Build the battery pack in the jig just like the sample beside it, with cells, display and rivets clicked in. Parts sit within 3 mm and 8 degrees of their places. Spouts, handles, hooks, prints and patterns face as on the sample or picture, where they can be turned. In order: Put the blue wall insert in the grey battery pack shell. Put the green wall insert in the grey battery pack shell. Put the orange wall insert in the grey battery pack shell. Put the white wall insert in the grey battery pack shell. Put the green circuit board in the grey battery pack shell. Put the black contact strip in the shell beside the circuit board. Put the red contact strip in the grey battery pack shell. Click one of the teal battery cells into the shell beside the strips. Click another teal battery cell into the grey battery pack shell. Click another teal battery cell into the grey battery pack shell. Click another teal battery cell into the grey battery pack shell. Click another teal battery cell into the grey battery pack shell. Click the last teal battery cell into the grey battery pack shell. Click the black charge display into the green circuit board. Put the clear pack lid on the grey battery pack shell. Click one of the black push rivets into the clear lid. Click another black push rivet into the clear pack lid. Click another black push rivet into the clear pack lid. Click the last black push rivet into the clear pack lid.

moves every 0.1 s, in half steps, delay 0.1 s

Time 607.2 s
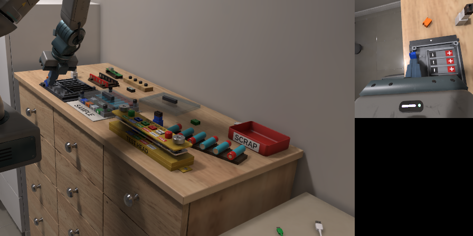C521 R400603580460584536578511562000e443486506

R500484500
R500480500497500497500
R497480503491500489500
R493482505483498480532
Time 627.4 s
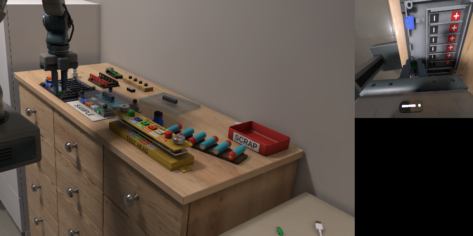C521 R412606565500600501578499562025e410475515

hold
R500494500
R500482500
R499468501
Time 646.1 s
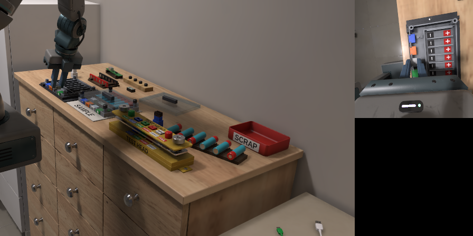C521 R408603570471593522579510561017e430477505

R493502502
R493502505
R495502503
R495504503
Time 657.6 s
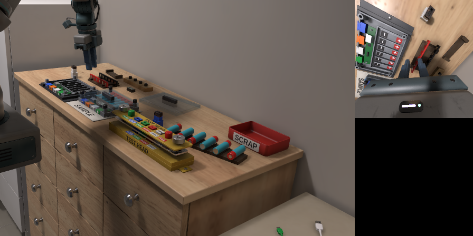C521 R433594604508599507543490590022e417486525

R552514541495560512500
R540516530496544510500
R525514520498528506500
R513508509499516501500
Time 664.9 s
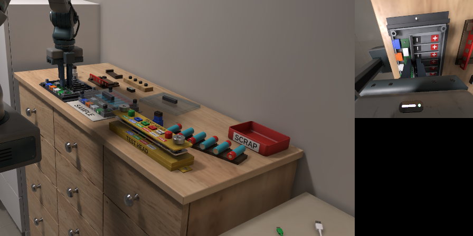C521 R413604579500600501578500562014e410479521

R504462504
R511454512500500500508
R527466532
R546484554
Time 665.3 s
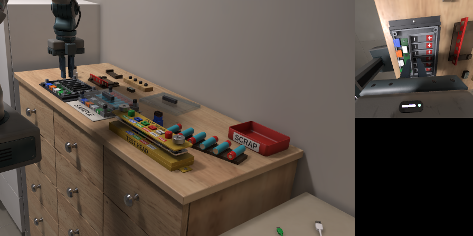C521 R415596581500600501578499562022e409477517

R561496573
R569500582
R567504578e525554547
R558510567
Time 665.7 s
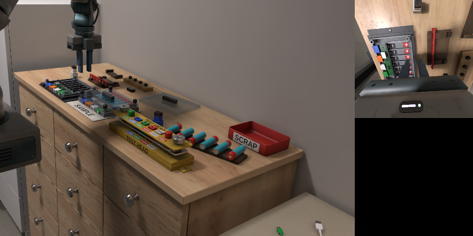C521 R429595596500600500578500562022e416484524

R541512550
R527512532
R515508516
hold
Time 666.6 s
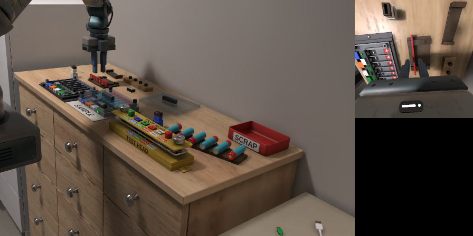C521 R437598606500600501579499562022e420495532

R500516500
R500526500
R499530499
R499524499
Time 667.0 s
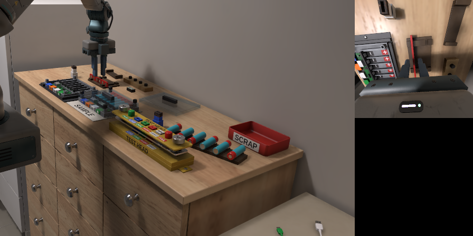C521 R437602606500600501579499562022e420496533

R500512500
R500504500
hold
R500500500500500500478
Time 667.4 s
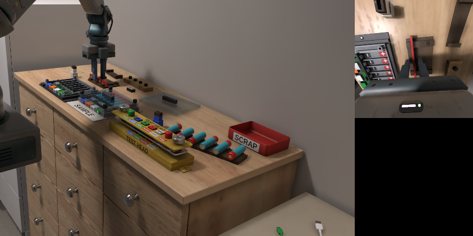C521 R437604606500600501579499562022e420498534

hold
hold
hold
R500498500
R500490500
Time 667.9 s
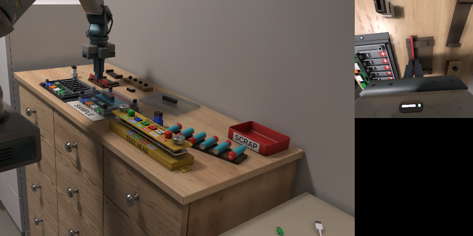C521 R437605606500600501579499562004e420498534

R499478499
R495464490
R489458479500500503500
R475470456499500507500
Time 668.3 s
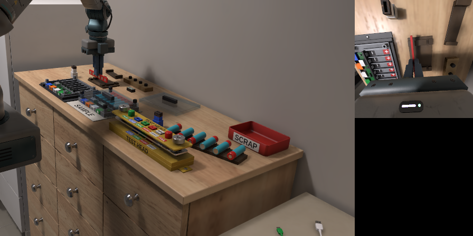C521 R436599605500600501579499562004e420495532

R464488436499500510500
R463500433499500510500
R468504445498500509500
R481506467
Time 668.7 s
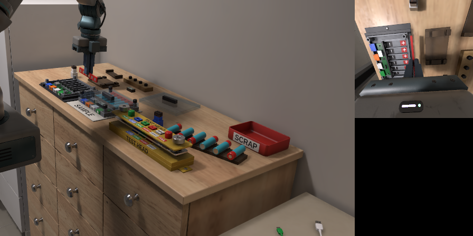C521 R429597592494600501578505562004e419486524

R492504485
hold
hold
hold
R500506500
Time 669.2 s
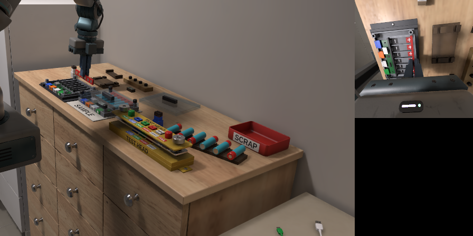C521 R427597589492600500578506562004e419484522

R500510500
R500514500
R500516500
R500514500
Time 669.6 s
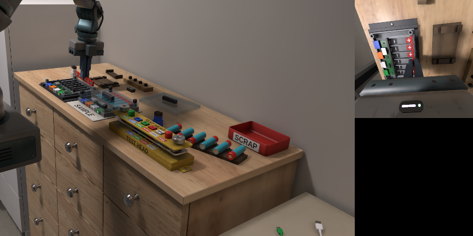C521 R427599589492600500578506562004e420485523

R501508501
R504504501
R504502501
R506504500
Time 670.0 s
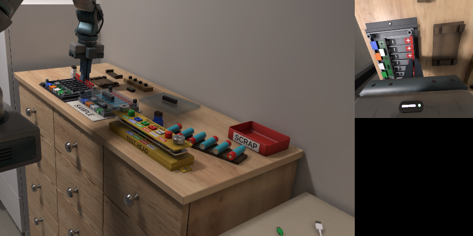C521 R428601590492600500578506562004e420486524

R506504500
R505504497
R504504496
R502506494
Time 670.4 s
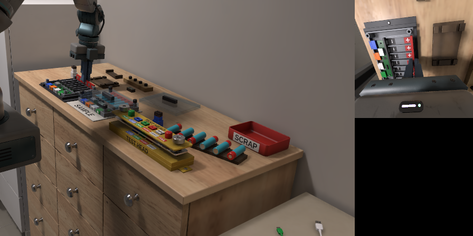C521 R428602590492600500578506562004e421487524

R501506493500500500500
R501506493
R500506494500500497500
R498508496500500492500
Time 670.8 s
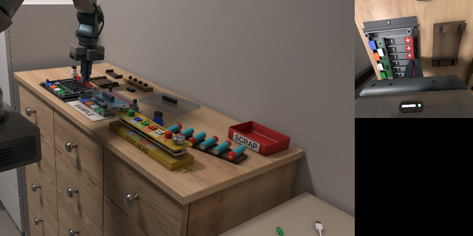C521 R428603589492600501578506562004e421487524

R499506499499500489500
R499504499500500492500
R500504500500500494500
R500502500
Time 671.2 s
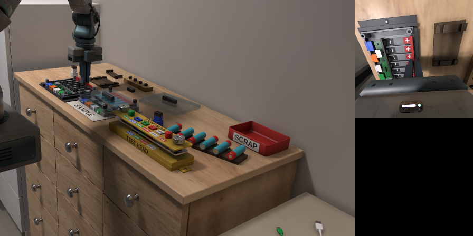C521 R428604589499600501578501562004e417486525

R500502500501500499500
hold
R500500500500500500500
hold
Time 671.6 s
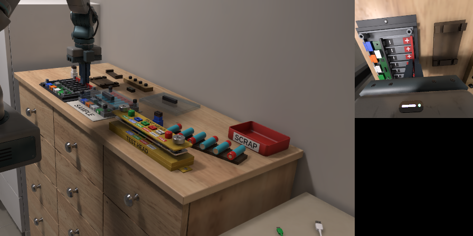C521 R428604589501600501578499562004e416486525

hold
R500500500500500500510
hold
hold
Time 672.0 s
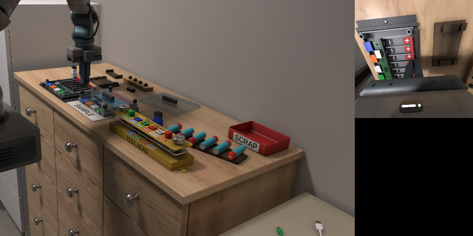C521 R428604589500600501579499562012e416486525

hold
hold
R500490500
R500476500
R504454496
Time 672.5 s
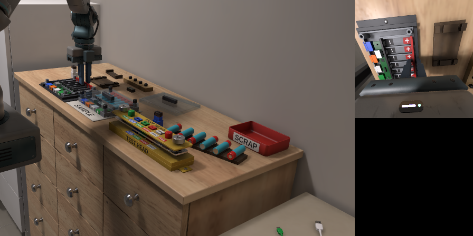C521 R428604589500600501579499562014e416486525

R511440488500500500540
R528448469500498500540
R548466452500496500540
R567484434500496500535
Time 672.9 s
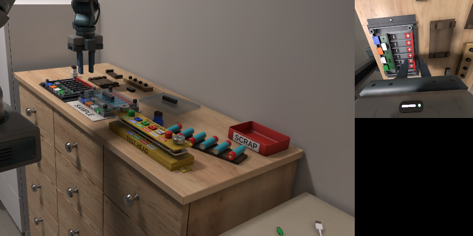C521 R430593586501600501578499562044e416480519

R579496420500496500500
R584500411500496500500
R586500413500494500500
R586500413500494500500
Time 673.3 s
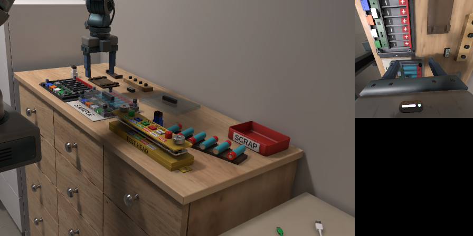C521 R446591570501600501576499565079e422474507

R586500413497494500500
R586500413497494500500
R586500413500496500500
R586500413500496500500
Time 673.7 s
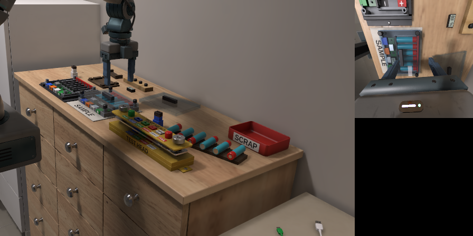C521 R465591550500600500573500568079e429472497

R586500413500494500500
R584500414500494500500
R586500413499496499500
R586500413499496499500
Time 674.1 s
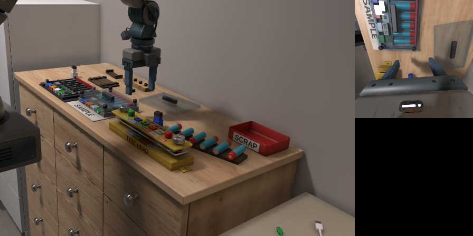C521 R483591531500600501570499571079e437472486

R584502414500496500500
R584502414500494500500e535516464
R586506413500494500500
R584508414499494499500
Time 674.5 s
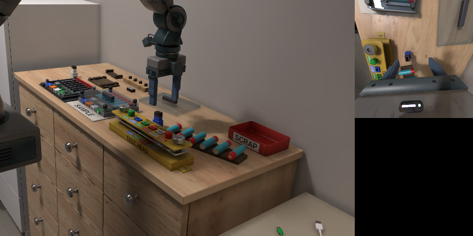C521 R502591512500600500568500574079e444475478

R586510413500496497500
R586508413501496499500
R586508413500496500500
R584510414500494500500
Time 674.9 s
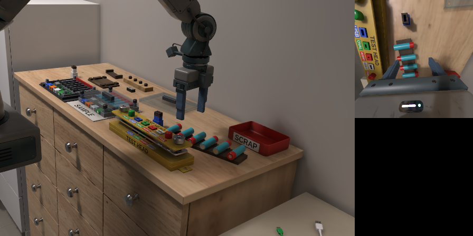C521 R520593493501600500565499576079e454481469

R582510417500494500500
R576508423499496499500
R567508434499496499500
R551506449
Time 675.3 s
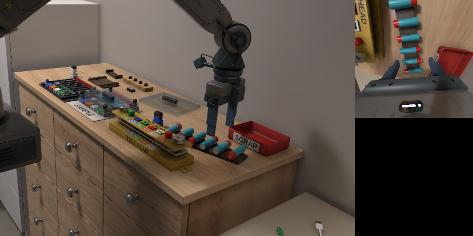C521 R537595474500600500562500579079e463491460

R535506464
R517504481
R508502494
hold
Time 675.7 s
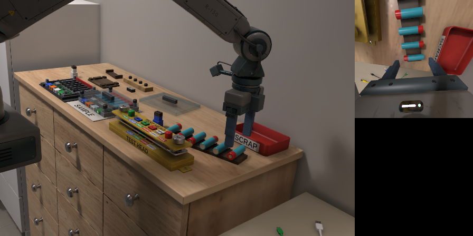C521 R545596466500600500561500579079e468498456

R500500500500498500500
hold
hold
hold
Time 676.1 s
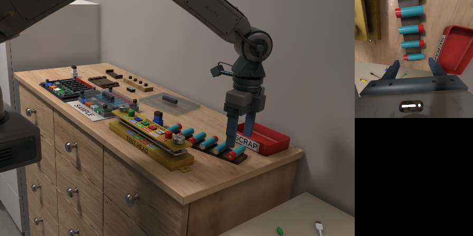C521 R546597466500600500560500580079e468498456

hold
hold
R499498501
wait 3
R500508500
R499516499
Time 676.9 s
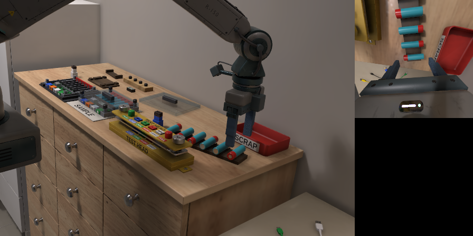C521 R546596466501600500560500580079e468498456

R499526501
R499530501
R500524500
R500514500
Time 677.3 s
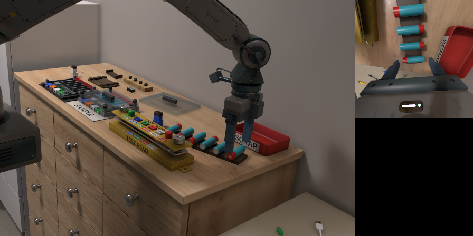C521 R545601466500600500560500580079e469500456

hold
R500502500500500500460
R500500500500500500460
R500500500501500499460
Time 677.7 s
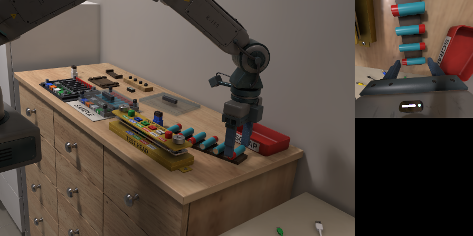C521 R546603466500600500560500580063e470501456

R500500500501500499490
R500498500500500500490
R500488500499500501490
R499476501500500500500
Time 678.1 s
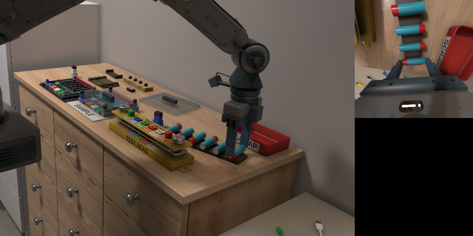C521 R546603466501600500560499580063e470501456

R495458503500502500500
R488446511500508500500
R470456527500522500500
R450474547500536500500
